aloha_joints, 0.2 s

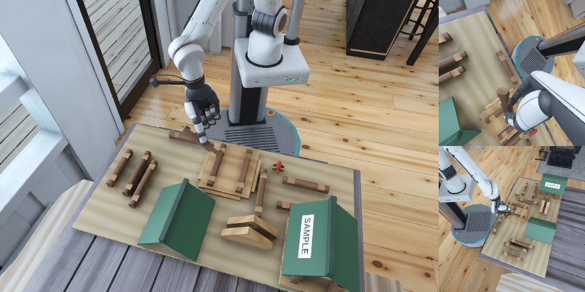R joints 41 21 104 -4 67 112, 538 -309 134, 69 15 -71, -72 10 -69, 6, tips 21 47 176, 22 84 178, 9 63 90, -14 60 80, -31 59 72. Torso joints 473. Base. Camera 1177 -322 872, -63 7 -77, 10 99 0
[0.709, 0.362, 1.823, -0.062, 1.169, 1.949, 0.04, 0.021, 0.047, 0.176, 0.022, 0.084, 0.178, 0.009, 0.063, 0.090, -0.014, 0.060, 0.080, -0.031, 0.059, 0.072, 0.473, 0.000, 0.000, 0.000]

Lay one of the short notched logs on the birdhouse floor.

[0.669, 0.349, 1.823, -0.158, 1.165, 1.903, 0.00, 0.023, 0.060, 0.173, 0.024, 0.071, 0.173, 0.009, 0.063, 0.089, -0.014, 0.060, 0.080, -0.031, 0.059, 0.072, 0.473, 0.000, 0.000, 0.000]
